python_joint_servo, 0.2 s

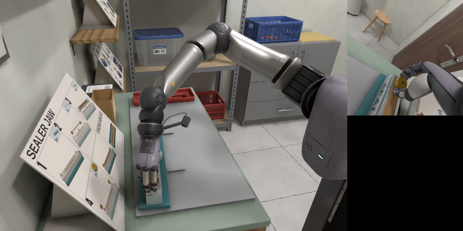R joints 121 38 48 97 140 38 135, 508 -46 87, 0 0 -100, 29 96 0, 29, tips 13 18 105, 20 60 105, 5 60 106, -8 36 47. Torso joints 706. Base. Camera 525 413 544, -13 -85 -51, -99 16 -1
arm.servo_j([2.119, 0.672, 0.841, 1.695, 2.447, 0.657, 2.353])
arm.gripper.move(0.029)
arm.move_thumb(0.013, 0.018, 0.105)
arm.move_index(0.020, 0.060, 0.105)
arm.move_middle(0.005, 0.060, 0.106)
arm.move_ring(-0.008, 0.036, 0.047)
torso.move(0.706)
base.move(0.000, 0.000, 0.000)

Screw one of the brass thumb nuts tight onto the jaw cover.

arm.servo_j([1.886, 0.586, 1.089, 1.368, 2.549, 1.166, 1.722])
arm.gripper.move(0.038)
arm.move_thumb(0.013, 0.013, 0.105)
arm.move_index(0.020, 0.064, 0.105)
arm.move_middle(0.005, 0.065, 0.106)
arm.move_ring(-0.008, 0.034, 0.052)
